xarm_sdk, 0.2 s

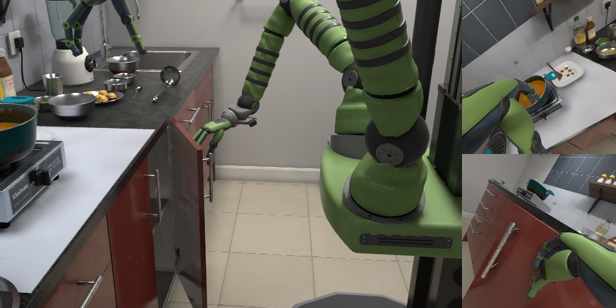R 546 -350 725, 34 29 -90, 68 58 44, 40, tips 15 13 147, 23 68 144, 6 68 144. L 648 172 1181, 0 0 -100, -100 0 0, 118, tips 15 27 141, 23 -110 144, 6 -110 144. Camera 283 1194 1363, 10 -92 -37, -99 -11 -1
right.set_servo_cartesian([545.7, -349.6, 725.4, 153.7, -0.2, 130.5])
right.set_gripper_position(290)
right.move_thumb(15.2, 13.2, 146.6)
right.move_index(23.2, 68.5, 143.8)
right.move_middle(5.8, 68.4, 143.8)
left.set_servo_cartesian([648.4, 172.3, 1181.0, 179.9, 0.1, -90.0])
left.set_gripper_position(850)
left.move_thumb(15.1, 27.5, 140.9)
left.move_index(23.1, -110.2, 143.8)
left.move_middle(6.1, -110.3, 143.7)

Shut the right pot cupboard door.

right.set_servo_cartesian([585.4, -328.8, 726.2, 153.5, 0.4, 129.0])
right.set_gripper_position(289)
right.move_thumb(15.2, 13.1, 146.6)
right.move_index(23.5, 68.3, 144.0)
right.move_middle(5.8, 68.6, 143.8)
left.set_servo_cartesian([648.5, 172.0, 1181.0, 179.9, 0.0, -90.0])
